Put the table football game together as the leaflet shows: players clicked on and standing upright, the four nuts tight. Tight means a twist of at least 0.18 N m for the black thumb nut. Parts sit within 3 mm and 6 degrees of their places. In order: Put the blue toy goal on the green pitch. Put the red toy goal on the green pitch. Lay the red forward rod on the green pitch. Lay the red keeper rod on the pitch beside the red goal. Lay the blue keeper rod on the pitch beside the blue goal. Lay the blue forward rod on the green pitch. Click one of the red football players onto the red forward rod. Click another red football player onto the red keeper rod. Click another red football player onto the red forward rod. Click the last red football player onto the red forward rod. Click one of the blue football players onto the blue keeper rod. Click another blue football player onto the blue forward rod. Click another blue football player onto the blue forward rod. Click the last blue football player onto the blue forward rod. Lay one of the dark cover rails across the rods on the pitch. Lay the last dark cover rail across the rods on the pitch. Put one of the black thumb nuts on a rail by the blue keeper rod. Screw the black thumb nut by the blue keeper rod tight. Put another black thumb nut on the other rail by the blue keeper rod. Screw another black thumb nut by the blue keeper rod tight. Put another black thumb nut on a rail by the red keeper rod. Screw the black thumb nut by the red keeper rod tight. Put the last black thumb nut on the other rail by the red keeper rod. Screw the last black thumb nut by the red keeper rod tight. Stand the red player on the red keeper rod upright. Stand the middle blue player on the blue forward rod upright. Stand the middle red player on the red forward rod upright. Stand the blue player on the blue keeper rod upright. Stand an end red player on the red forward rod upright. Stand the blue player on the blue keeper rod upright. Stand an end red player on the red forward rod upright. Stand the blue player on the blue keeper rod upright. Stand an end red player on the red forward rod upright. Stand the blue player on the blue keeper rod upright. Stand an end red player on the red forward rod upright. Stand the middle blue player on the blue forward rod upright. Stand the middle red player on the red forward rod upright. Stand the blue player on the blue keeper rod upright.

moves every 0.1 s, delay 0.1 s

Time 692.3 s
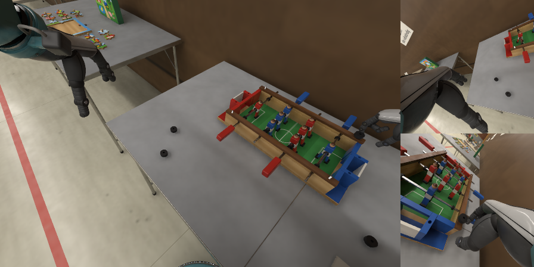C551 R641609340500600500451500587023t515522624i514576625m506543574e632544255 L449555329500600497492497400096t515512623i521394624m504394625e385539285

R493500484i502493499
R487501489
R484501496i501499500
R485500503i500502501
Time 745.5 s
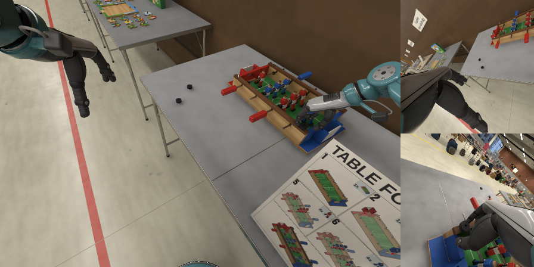C551 R595610357501600499408501539025t515521625i514577626m507544574e612552281 L449555329500600497492497400096t515512623i521394624m504394625e385539285

R496500501i500496500
R483500497i501496500e507497494
R485500496i501497500e507498494
hold
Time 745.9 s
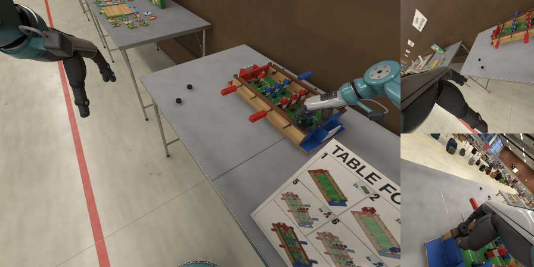C551 R591610356501600499408501539023t515521625i515574626m507544574e614551281 L449555329500600497492497400096t515512623i521394624m504394625e385539285

hold
hold
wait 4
R499500501
hold
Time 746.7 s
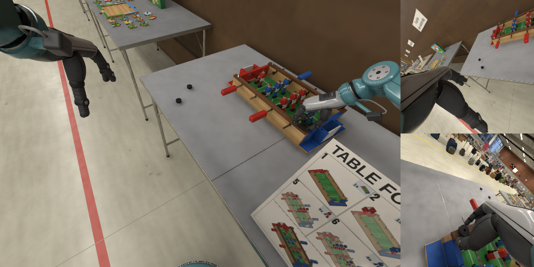C551 R591610356501600499408501539023t515521625i515573626m507544574e614551281 L449555329500600497492497400096t515512623i521394624m504394625e385539285

hold
hold
Rt500506500i500494500
hold
Rt500505500i500493500
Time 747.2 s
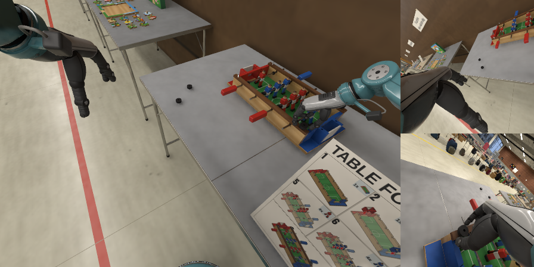C551 R591610356501600499408501539018t515524625i515570626m507544574e613551281 L449555329500600497492497400096t515512623i521394624m504394625e385539285

Rt500505500i500494500
Rt500500499i500494500
Ri501493500
Rt501511497i502489496m500500499
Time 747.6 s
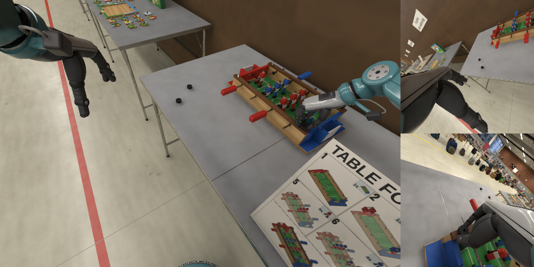C551 R591610356501600499408501539013t515525624i515563626m507544574e613551281 L449555329500600497492497400096t515512623i521394624m504394625e385539285

Rt502523494i504480492m500500497
Rt503532489i505473487
Rm500500497
R500500500501508500500t503529489m500500497
